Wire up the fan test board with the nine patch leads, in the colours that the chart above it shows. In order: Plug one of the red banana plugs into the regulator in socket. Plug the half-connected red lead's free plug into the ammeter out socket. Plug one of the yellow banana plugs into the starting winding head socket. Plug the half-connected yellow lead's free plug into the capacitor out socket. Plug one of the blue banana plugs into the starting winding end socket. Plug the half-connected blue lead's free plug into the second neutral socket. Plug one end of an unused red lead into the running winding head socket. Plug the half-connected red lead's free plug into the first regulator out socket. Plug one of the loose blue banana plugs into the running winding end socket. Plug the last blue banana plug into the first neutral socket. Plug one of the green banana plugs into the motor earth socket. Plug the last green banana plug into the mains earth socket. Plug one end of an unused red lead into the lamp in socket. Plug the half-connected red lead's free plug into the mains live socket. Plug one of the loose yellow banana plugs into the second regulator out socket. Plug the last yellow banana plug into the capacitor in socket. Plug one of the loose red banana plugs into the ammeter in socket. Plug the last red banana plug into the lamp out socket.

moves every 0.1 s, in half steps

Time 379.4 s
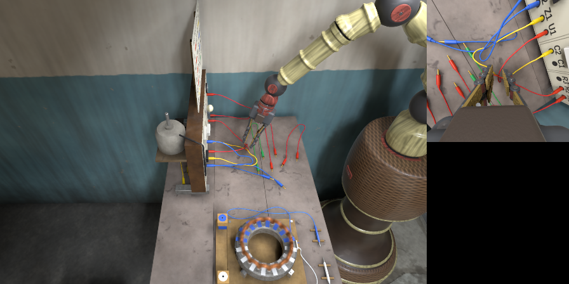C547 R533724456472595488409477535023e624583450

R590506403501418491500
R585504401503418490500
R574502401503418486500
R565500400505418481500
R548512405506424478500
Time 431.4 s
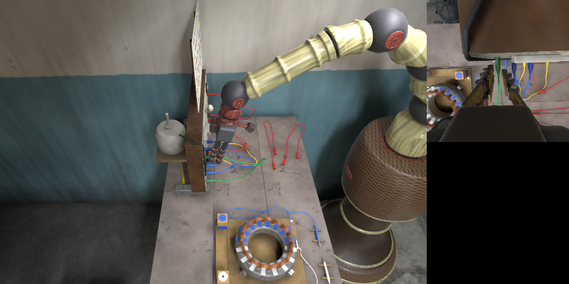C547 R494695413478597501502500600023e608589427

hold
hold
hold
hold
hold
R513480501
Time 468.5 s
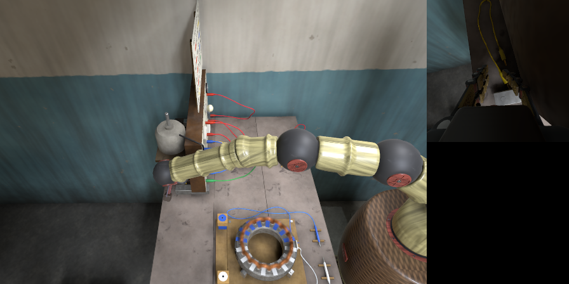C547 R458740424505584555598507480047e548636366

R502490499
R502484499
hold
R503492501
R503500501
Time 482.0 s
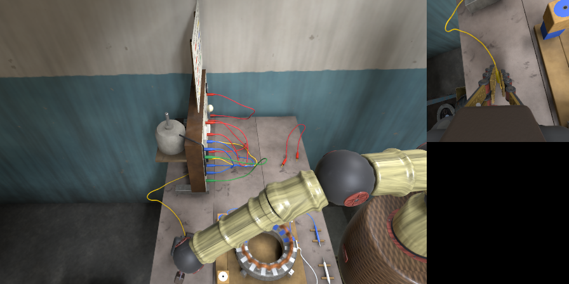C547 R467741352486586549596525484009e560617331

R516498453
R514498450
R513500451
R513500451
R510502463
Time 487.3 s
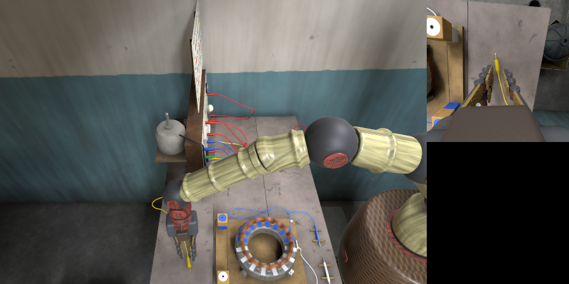C547 R468736344501598481400500491023e557612351

R503502496500492500500
R503510492500486500500
R502520490500486500500
R501524493500488500500
R501518497500492500500
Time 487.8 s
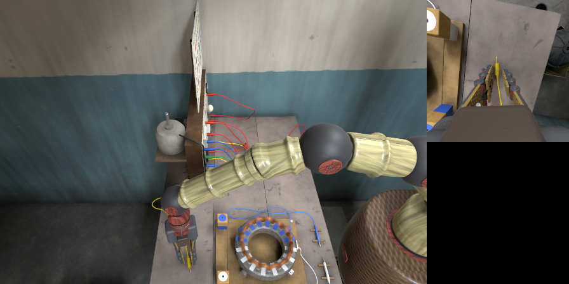C547 R468741342504598481402500481023e555616350

R503512501
hold
hold
R504504503498500501477
R504500503
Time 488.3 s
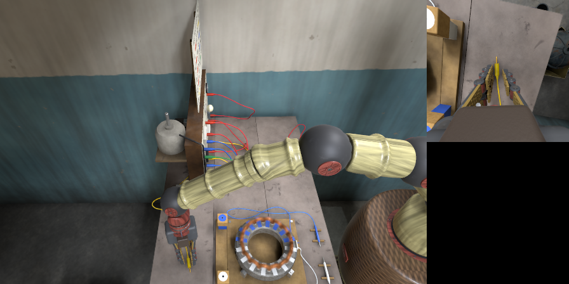C547 R468741342504598482402500480023e555617350

hold
hold
hold
hold
R503498501
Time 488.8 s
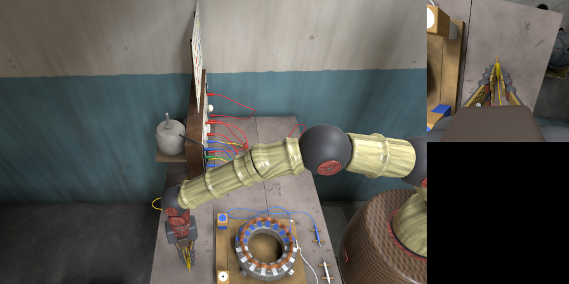C547 R468742342504598481402500480010e555617350

hold
hold
R501482506
R499462512500502500500
R497426520499504498500
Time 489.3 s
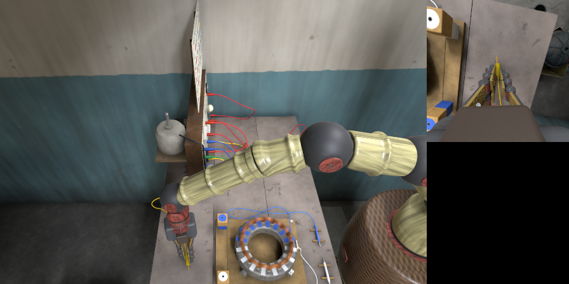C547 R467737343504598481402500481009e556615351

R496402527498506496500
R491388534497514495500
R490386537495524491500
R486382539493532490500
R483374541490536489500
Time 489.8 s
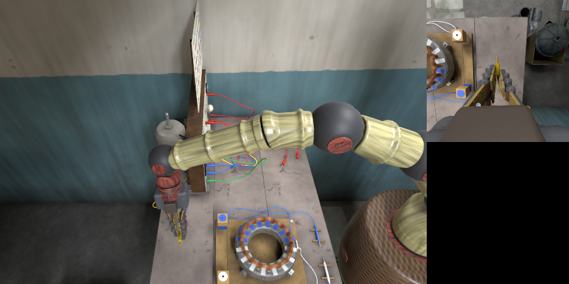C547 R464707352505597476400505501009e560606355

R486374541488538490500
R488380538488538490500
R492386536489536492500
R493388531487538493500
R496388527487540496500
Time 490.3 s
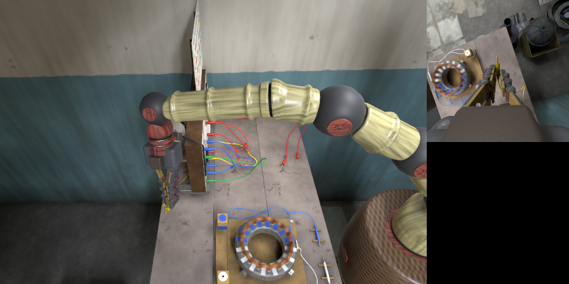C547 R460677361502594465407514534009e562601363

R500390525487540498500
R504398521488538499500
R504410516488536499500
R504422512489532501500
R505430509492528502500
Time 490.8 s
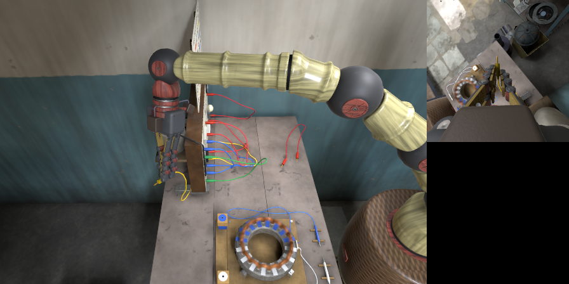C547 R460653366489590457423519561009e569593367

R507432505493528504500
R511432503494528505500
R512434501497526506500
R512438501498524505500
R511446499498522505500
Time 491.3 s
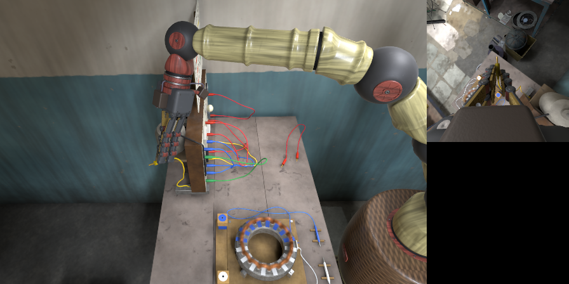C547 R462636367474587458439519577009e580582366

R509452500498520505500
R509454500498520505500
R511454499498520505500
R510462497500516504500
R508472498499510503500
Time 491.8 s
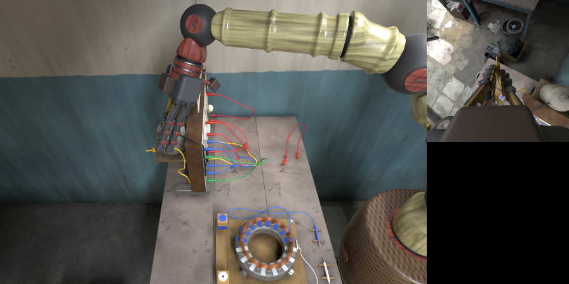C547 R463626366464585462451517586009e590575363

hold
R501494502
R501498502500500500500
hold
hold
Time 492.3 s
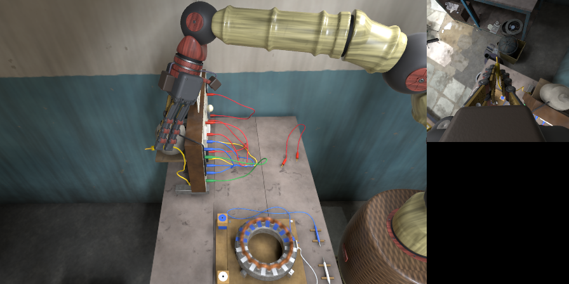C547 R463625366463585463453518586009e590574363

hold
hold
hold
R503488510501504502500
R505476522500510504500
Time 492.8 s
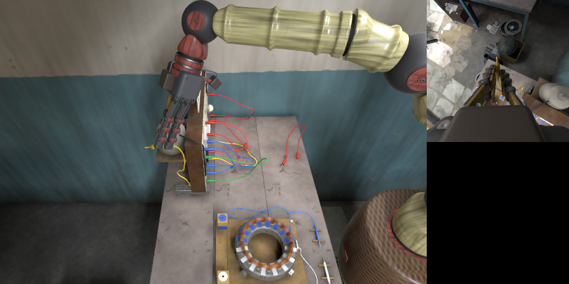C547 R463624368462585464454517587009e591574363

R508462537501516506500
R510452549502522508500
R508446554502524508500
R505448552502524508500
R502452546502522508500
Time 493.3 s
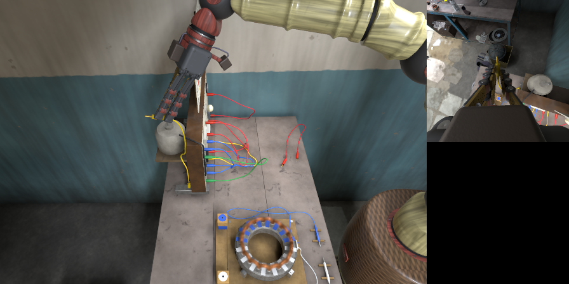C547 R464612380450582473472513595009e597570364

R503454541503520510500
R510454536505520509500
R511452530503520510500
R512448523504522512500
R512450519504522512500
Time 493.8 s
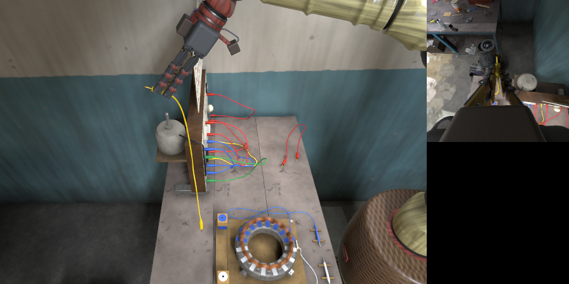C547 R466600389439578486489509599009e605566362

R515452510503518510500
R518456504502516508500
R523462497503512505500
R528462492503508505500
R534466487504506503500
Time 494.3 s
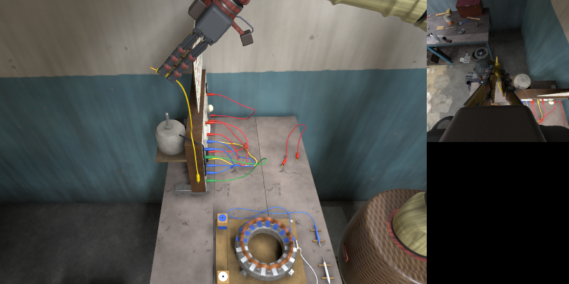C547 R471590389433574496501506600009e614562358

R535470484502504499500
R528474488
R519482493500502500500
R510490497500502500500
hold
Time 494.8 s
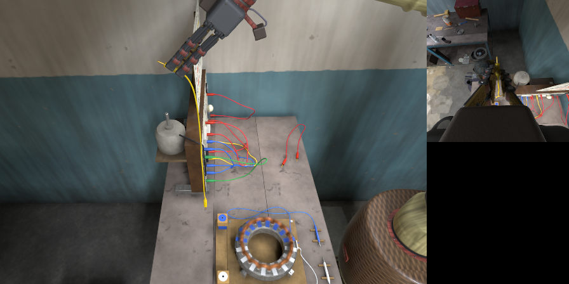C547 R476585386433574498503505600009e619560356

hold
hold
hold
hold
R506496499
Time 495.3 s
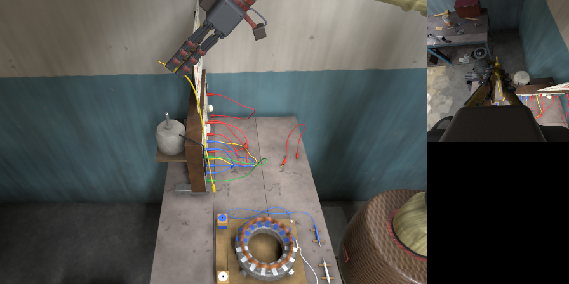C547 R476585386433574498503505600009e619560356

hold
hold
hold
hold
hold
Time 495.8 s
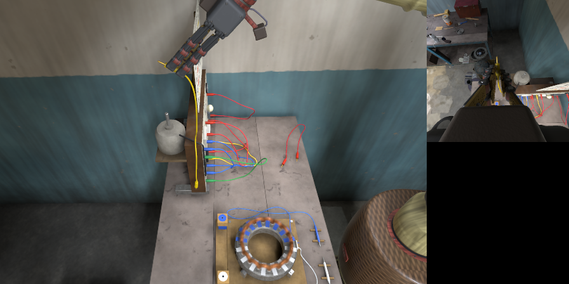C547 R476585386433574498503505600009e620560355

hold
hold
hold
hold
hold
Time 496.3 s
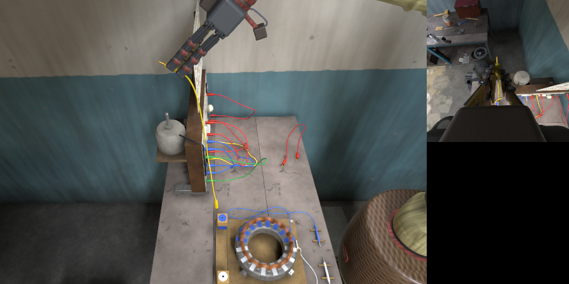C547 R476585386433574498503505600009e620560355

hold
hold
hold
hold
hold
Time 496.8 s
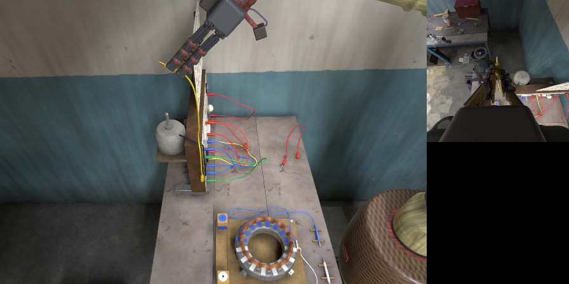C547 R476585386433574498503505600009e620560355

hold
hold
hold
hold
hold
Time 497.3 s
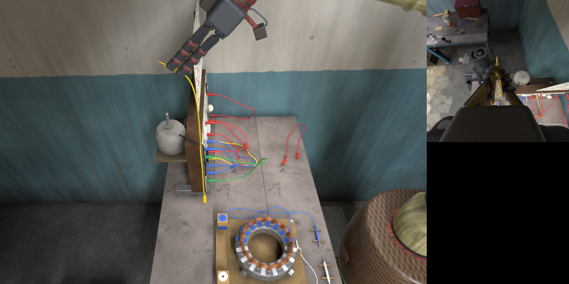C547 R476585386433574498503505600009e620560355

hold
hold
hold
hold
hold
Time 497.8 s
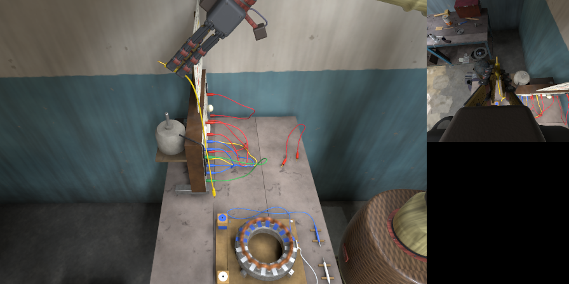C547 R476585386433574498503505600009e620560355

hold
hold
hold
hold
hold
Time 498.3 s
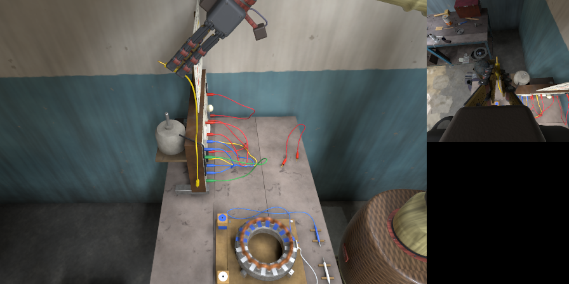C547 R476585386433574498503505600009e620560355

hold
hold
hold
hold
hold
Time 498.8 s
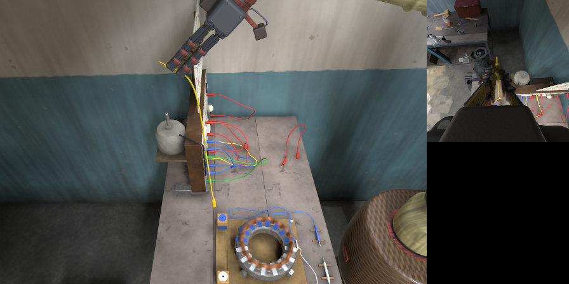C547 R476585386433574498503505600009e620560355

hold
hold
R518494500
R536490499501500497500
R560482498500500496500
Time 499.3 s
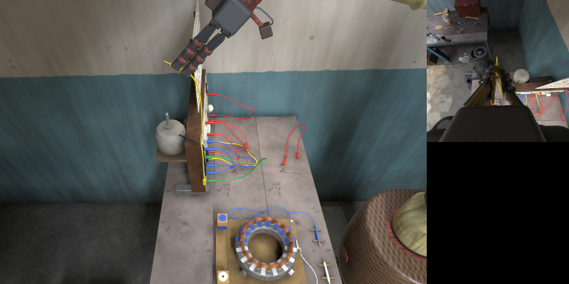C547 R479585386434575498503505600009e623559355

R576476499501500493500
R583476499500500491500
R583478499499498489500
R581484500499498489500
R582486502499500489500
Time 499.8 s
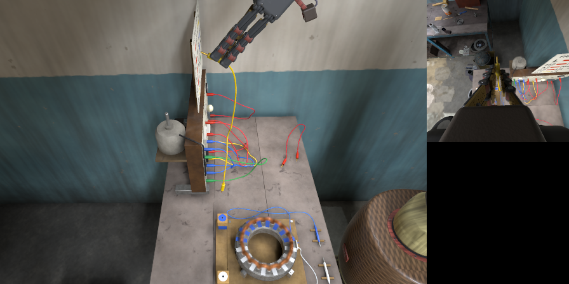C547 R502579386439579497502505600009e636556351

R586490505499500489500
R587494506499500489500
R588500508499500489500
R587504511499500489500
R588506513499500489500
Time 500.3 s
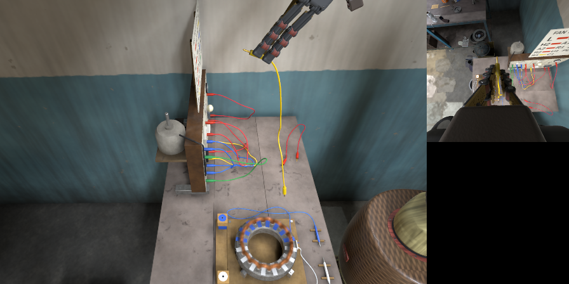C547 R525579388446584496503506600009e650555345

R589508514500500487500
R586508514500498487500
R583508515499498489500
R576514521499500489500
R569518529499500489500
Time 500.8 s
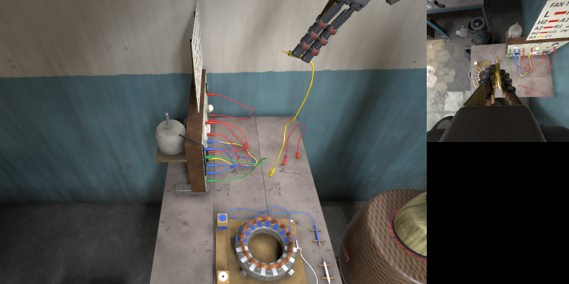C547 R546582392453588495503507600009e659555339

R559526539499500489500
R548530549499500489500
R535536554499500489500
R523538558498500492500
R517536554499500494500
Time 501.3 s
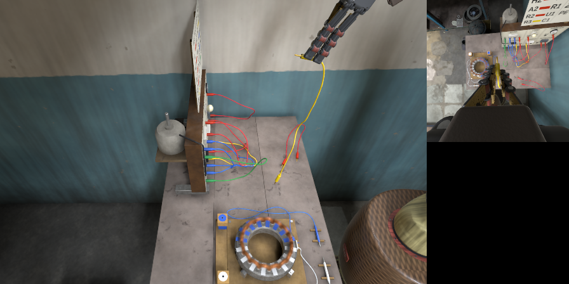C547 R556592405460591493503509600009e657555339

R514534549499500494500
R512536544
R510540540500500496500
R507542535500500496500
R506546533500500496500
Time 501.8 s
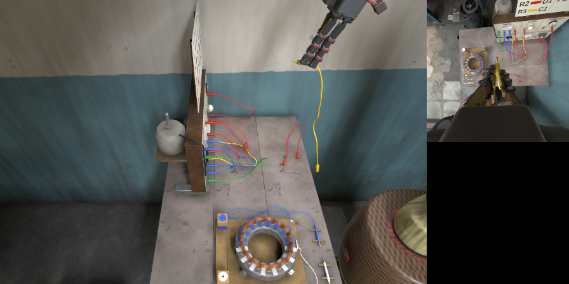C547 R558601415463593492503510600009e652555344

R504552534498500496500
R504556538498500496500
R503556544498500496500
R503556548498500496500
R503558553
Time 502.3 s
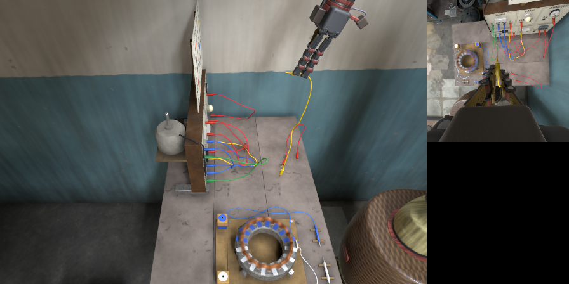C547 R558618428467594489502512599009e646556351

R503562557499500498500
R504564559498500496500
R503560557
R503548544499500498500
R503532528
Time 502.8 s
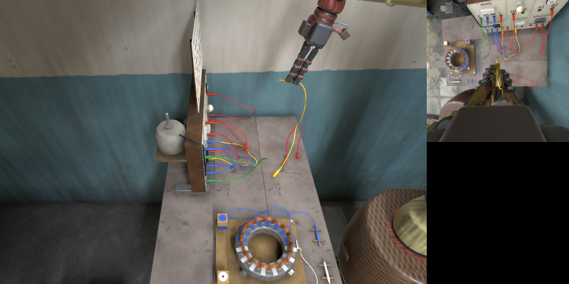C547 R558635443469594487502515599009e638559363

R504512512
R504500500
hold
hold
hold
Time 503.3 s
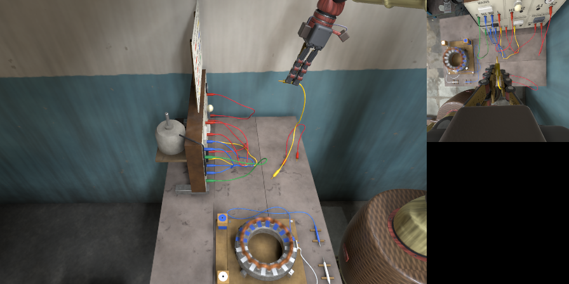C547 R558636444468594488503514599009e638559365

hold
R500496496
hold
hold
hold
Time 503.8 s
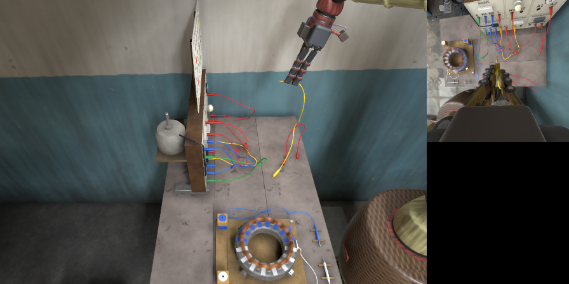C547 R558636443469594488503514599009e637559365

hold
R498518513
R492542531502500499500
R484574556501500497500
R480594574503500496500
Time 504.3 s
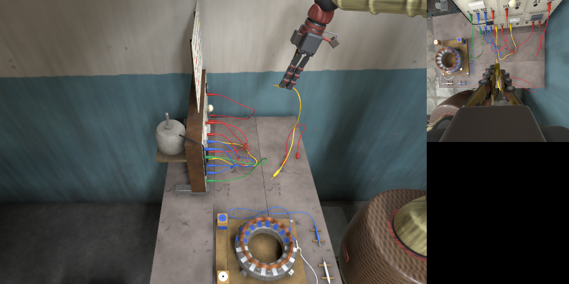C547 R556645450470594488503514599009e633562372

R479608581
R479606581504500500500
R480606578506500499500
R478604575
R465606568505500497500
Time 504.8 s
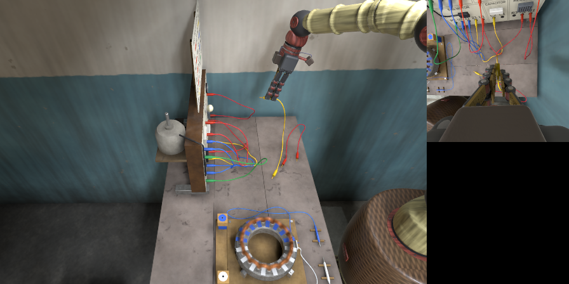C547 R550674472472595489502512599009e621574394

R449608558507498496500
R428606540508496494500
R414600520510496493500
R401592504510494493500
R397586497510494493500
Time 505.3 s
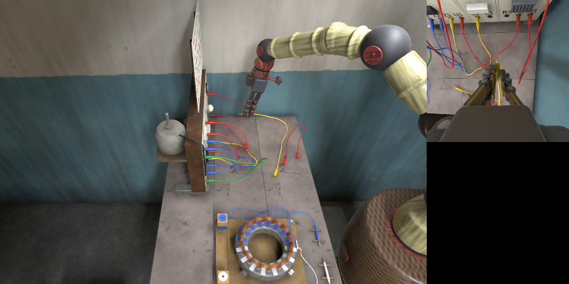C547 R530703482479598493499507600009e602593409

R403588508510498493500
R412588521510504497500
R426574532508508503500
R441552533507508505500
R450526521505506504500
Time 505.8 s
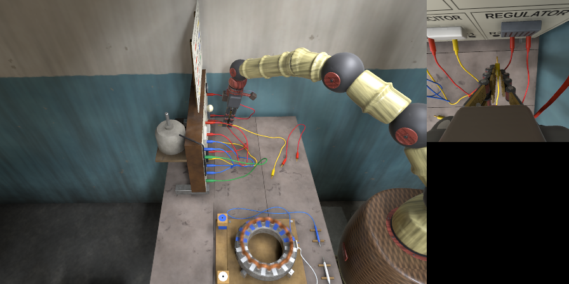C547 R507726489483598499502501600009e586614416

R455508505
R466496500
R482496496
R494494497501500502500
R499494498
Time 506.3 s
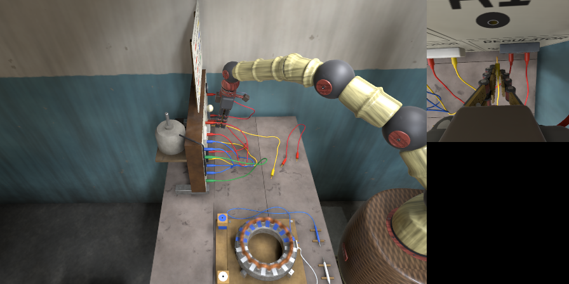C547 R500727489482598500503500600009e581620417

hold
hold
R496496493
R493494490
R494494492
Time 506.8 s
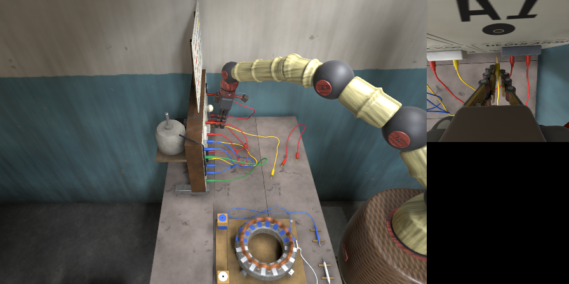C547 R499727489482598500503500600009e581620417

hold
hold
R504496498
hold
hold
R503494496
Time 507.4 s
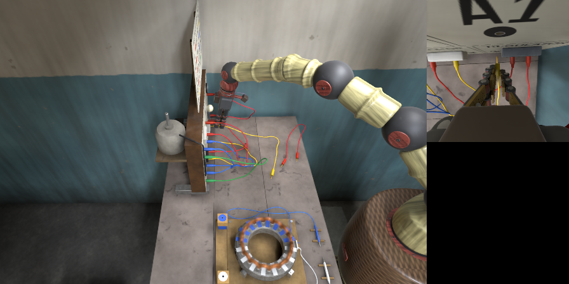C547 R499727489481598500503500600009e581620417

hold
R503494496
hold
hold
R494496497499500498500
R487494498
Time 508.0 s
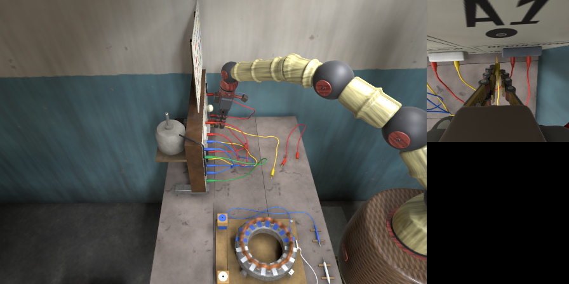C547 R499726488482598500503501600009e580621417

R483496498
R487498496
R492494497
hold
hold
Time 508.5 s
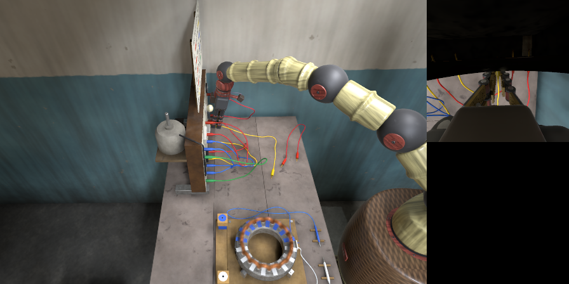C547 R495726488483599500503501600009e578624417

R495494498
R488494499
R482492500500500504500
R480492501
R481492503501500511500
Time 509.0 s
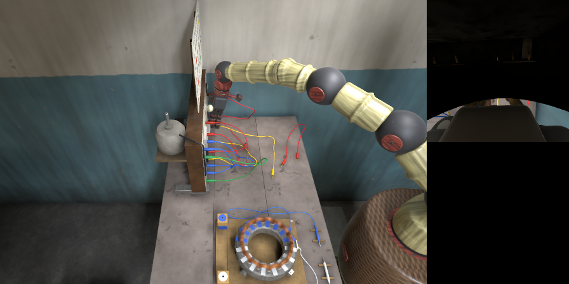C547 R494726489483598499503502600009e577626418

R477490503503500514500
R478490505
hold
hold
R491492500502500504510
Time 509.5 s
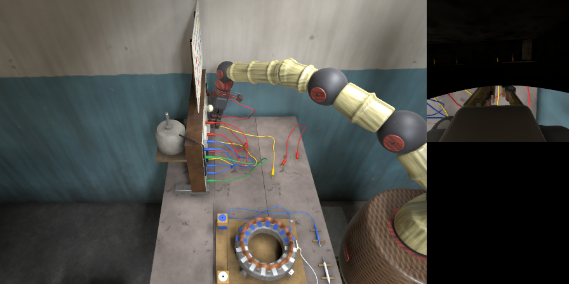C547 R493726489480598498503502600009e577627418

R502494499501500502508
R505496497501500502500
hold
hold
hold
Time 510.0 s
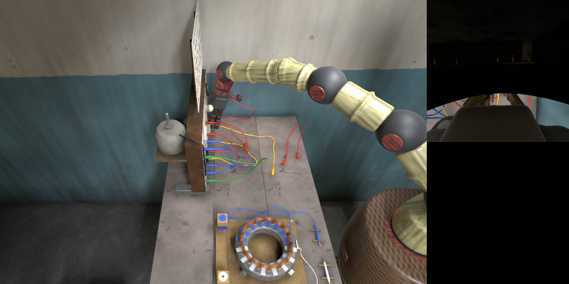C547 R493726489480598499502502600013e578625418

hold
hold
hold
hold
hold
R510500497
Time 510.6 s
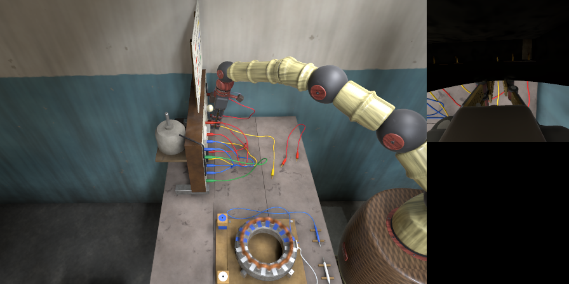C547 R494726489480598499502502600018e578625418

R516506496
R521508496
R520506494
R512502496
R505498497
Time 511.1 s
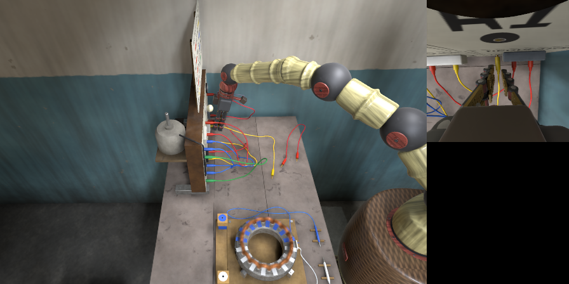C547 R497729488479598499502502600018e580623418

hold
hold
R503494496500500500490
hold
hold
